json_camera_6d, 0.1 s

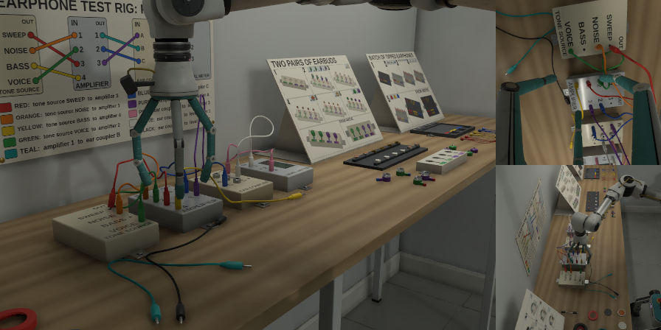R -120 29 848, 0 97 25, -21 -24 95, 99, tips 0 -56 199, 48 28 200, -48 28 199. Base. Camera 318, 0 -97 -25
{"arm": {"position": [-0.120, 0.029, 0.848], "rotation": [-0.979, 0.053, -0.199, -0.206, -0.242, 0.948], "gripper": 0.099, "thumb": [0.000, -0.056, 0.199], "index": [0.048, 0.028, 0.200], "middle": [-0.048, 0.028, 0.199]}, "base": [0.000, 0.000, 0.000]}

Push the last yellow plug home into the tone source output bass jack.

{"arm": {"position": [-0.120, 0.022, 0.846], "rotation": [-0.979, 0.053, -0.199, -0.206, -0.242, 0.948], "gripper": 0.099, "thumb": [0.000, -0.057, 0.199], "index": [0.049, 0.028, 0.199], "middle": [-0.048, 0.027, 0.199]}, "base": [0.000, 0.000, 0.000]}
